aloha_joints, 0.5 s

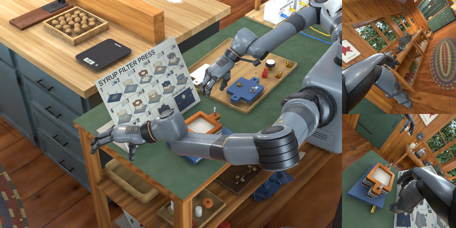R joints 65 66 -71 129 63 -40 13, 513 -21 173, 17 9 -98, 33 93 14, 61, tips 17 8 124, 27 85 125, 6 85 125, -13 40 67. L joints 69 123 -96 125 13 -39 106, 546 511 269, 38 24 -89, -77 -46 -45, 96, tips 17 13 122, 29 -106 123, 6 -107 125, -18 -107 121. Torso joints 708. Base. Camera -220 1238 1294, 46 -61 -65, -81 -58 -3
[1.206, 2.143, -1.677, 2.182, 0.230, -0.679, 1.849, 1.00, 0.017, 0.013, 0.122, 0.029, -0.106, 0.123, 0.006, -0.107, 0.125, -0.018, -0.107, 0.121, 1.129, 1.153, -1.245, 2.257, 1.107, -0.694, 0.220, 0.63, 0.017, 0.008, 0.124, 0.027, 0.085, 0.125, 0.006, 0.085, 0.125, -0.013, 0.040, 0.067, 0.708, 0.000, 0.000, 0.000]

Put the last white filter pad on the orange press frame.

[1.205, 2.142, -1.677, 2.181, 0.231, -0.680, 1.848, 1.00, 0.017, 0.013, 0.122, 0.029, -0.106, 0.124, 0.006, -0.107, 0.125, -0.018, -0.107, 0.121, 0.708, 1.272, -1.057, 2.275, 0.457, -0.559, 0.579, 0.63, 0.016, 0.008, 0.124, 0.027, 0.085, 0.125, 0.006, 0.085, 0.125, -0.013, 0.040, 0.067, 0.708, 0.000, 0.000, 0.000]
